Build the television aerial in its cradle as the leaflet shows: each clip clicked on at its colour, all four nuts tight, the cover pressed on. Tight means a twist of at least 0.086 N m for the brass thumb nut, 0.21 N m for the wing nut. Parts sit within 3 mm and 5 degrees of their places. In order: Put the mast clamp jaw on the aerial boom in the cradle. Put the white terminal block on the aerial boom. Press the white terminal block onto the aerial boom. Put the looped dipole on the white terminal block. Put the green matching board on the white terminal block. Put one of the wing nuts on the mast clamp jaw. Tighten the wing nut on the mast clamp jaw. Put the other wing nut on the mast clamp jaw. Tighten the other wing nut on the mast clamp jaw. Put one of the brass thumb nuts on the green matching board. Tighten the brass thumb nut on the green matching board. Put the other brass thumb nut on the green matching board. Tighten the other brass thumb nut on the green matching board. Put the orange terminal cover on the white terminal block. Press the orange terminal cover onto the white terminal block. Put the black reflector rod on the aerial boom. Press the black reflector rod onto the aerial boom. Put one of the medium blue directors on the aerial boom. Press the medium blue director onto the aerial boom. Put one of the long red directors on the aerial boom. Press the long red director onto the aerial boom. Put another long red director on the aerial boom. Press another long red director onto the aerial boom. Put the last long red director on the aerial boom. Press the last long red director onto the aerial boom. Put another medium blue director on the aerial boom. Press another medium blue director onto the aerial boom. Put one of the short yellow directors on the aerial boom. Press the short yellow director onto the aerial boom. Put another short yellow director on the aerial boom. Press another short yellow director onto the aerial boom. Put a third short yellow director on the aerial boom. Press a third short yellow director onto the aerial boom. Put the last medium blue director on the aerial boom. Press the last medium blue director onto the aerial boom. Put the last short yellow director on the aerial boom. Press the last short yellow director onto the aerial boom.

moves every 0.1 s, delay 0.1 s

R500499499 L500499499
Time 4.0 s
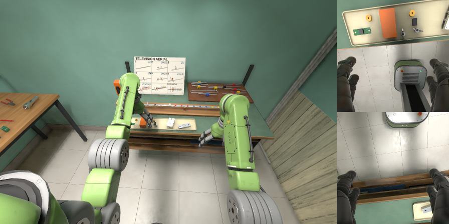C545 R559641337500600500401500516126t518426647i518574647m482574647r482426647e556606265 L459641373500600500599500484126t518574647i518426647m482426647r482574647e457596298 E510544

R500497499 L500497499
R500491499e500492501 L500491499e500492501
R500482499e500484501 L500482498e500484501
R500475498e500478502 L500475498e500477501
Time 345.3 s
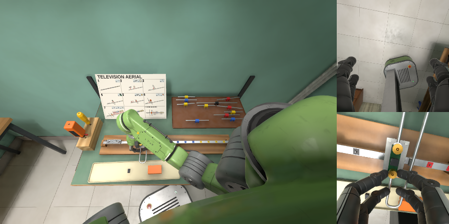C556 R465676312502600494597500522013t519485646i518514647m482512646r482487646e527624274 L383661170500600500484500599126t518574647i518426647m482426647r482574647e442626212 E475555

R501499500500503501500t500508497i500488495m500490496r500510495
R499499499500518501500r500507497
R496499499500535500500i500488495
R495499500500544500500t500508498i500489496
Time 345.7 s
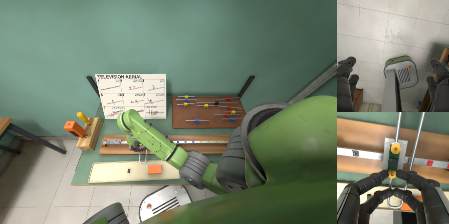C556 R464676312500600493600500504010t519486646i518513646m482506643r482494643e527626274 L383661170500600500484500599126t518574647i518426647m482426647r482574647e442626212 E475555

R495499501500542500500
R497499501500527500500t500508497m500495498
hold
hold
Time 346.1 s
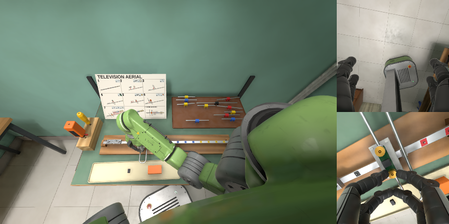C556 R462676312498600494590499457010t518487646i518513646m482506643r482494643e527628274 L383661170500600500484500599126t518574647i518426647m482426647r482574647e442626212 E475555

hold
Rt500504499i500494498m500497499r500503499
R502500499500496500500t500500501i500499500m500499500r500501500
R504500499500481500500t500499500i500501500m500501500r500499500
R506500498500466500500t500498500i500502500m500502500r500498500
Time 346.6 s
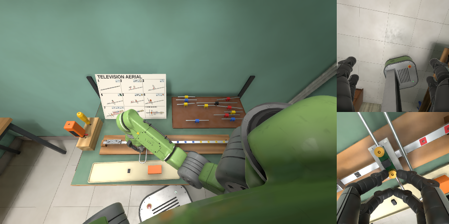C556 R462676312498600494593499462012t518486647i518514647m482507644r482493643e527628274 L383661170500600500484500599126t518574647i518426647m482426647r482574647e442626212 E475555

R508500499500457500500i500502500m500503500r500498500
R508500500500458500500t500498500r500497500
R505500500500473500500r500498500
Ri500501499m500503500r500498500
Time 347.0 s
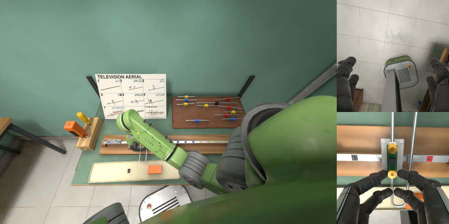C556 R465676312502600494598500518017t518483647i518516647m482509644r482491643e528625274 L383661170500600500484500599126t518574647i518426647m482426647r482574647e442626212 E475555

Ri500502500m500505502r500495502
Rt500499500m500506502r500494502
Rt500503500i500498501m500503503r500497503
Rt500505500i500496500m500499502r500501502
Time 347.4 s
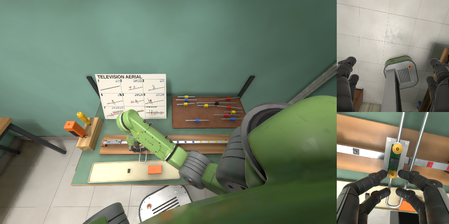C556 R465676312502600494598499522019t518482647i518518646m482514645r482486645e528625274 L383661170500600500484500599126t518574647i518426647m482426647r482574647e442626212 E475555

Rt500505500i500495500m500497501
Ri500497500m500498500r500502500
Rt500504498i500493497m500494497r500505497
Rt500508496i500487495m500489495r500511495
